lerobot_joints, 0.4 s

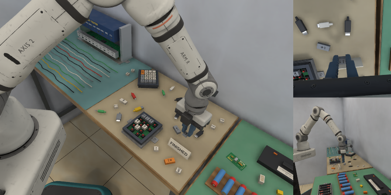R joints 75 46 99 0 36 -34, 204 -540 884, 0 0 -100, -66 -76 0, 15. Torso joints 566. Base. Camera -259 -408 1479, 72 3 -69, 9 -100 4
{"j1.pos": 75.1, "j2.pos": 46.0, "j3.pos": 98.6, "j4.pos": 0.2, "j5.pos": 35.6, "j6.pos": -34.3, "grip.pos": 14, "t1.pos": 566.2, "forward.pos": 0.0, "left.pos": 0.0, "turn_left.pos": 0.0}

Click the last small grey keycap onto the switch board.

{"j1.pos": 73.9, "j2.pos": 43.4, "j3.pos": 101.9, "j4.pos": 0.0, "j5.pos": 35.0, "j6.pos": -69.2, "grip.pos": 10, "t1.pos": 566.2, "forward.pos": 0.0, "left.pos": 0.0, "turn_left.pos": 0.0}
